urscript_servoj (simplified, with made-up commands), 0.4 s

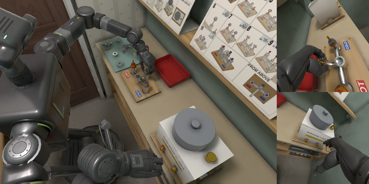R joints 86 82 -58 138 -102 87 -125, 362 -293 237, 0 0 -100, 100 0 0, 96, tips 15 -12 123, 21 106 124, 4 106 125, -13 107 122, -28 104 102. L joints 91 63 -94 101 100 -49 -22, 493 247 91, 0 1 -100, -59 81 1, 19, tips 19 -28 124, 25 -61 125, 6 -64 125, -9 -41 58, -21 -41 53. Torso joints 257. Base. Camera 347 -406 834, 8 56 -82, 99 -17 -2
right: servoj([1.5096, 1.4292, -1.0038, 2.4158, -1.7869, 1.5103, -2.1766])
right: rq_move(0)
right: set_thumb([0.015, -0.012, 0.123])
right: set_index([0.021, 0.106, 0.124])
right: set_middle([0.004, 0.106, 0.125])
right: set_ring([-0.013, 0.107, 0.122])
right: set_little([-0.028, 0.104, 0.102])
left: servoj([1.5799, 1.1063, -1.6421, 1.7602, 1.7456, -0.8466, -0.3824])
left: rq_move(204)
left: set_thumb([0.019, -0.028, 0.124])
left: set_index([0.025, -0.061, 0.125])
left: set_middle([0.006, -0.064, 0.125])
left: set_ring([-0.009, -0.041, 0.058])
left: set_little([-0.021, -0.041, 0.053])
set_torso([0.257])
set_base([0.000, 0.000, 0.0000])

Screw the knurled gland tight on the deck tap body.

right: servoj([1.5057, 1.4304, -1.0065, 2.4168, -1.7907, 1.5065, -2.1759])
left: servoj([1.5123, 0.9272, -1.5286, 1.4133, 2.1255, -1.2813, -1.2907])
left: rq_move(248)
left: set_thumb([0.015, -0.057, 0.113])
left: set_index([0.022, -0.047, 0.119])
left: set_middle([0.006, -0.050, 0.119])
left: set_ring([-0.010, -0.042, 0.056])
left: set_little([-0.021, -0.042, 0.051])
set_torso([0.259])
set_base([0.000, 0.000, 0.0002])
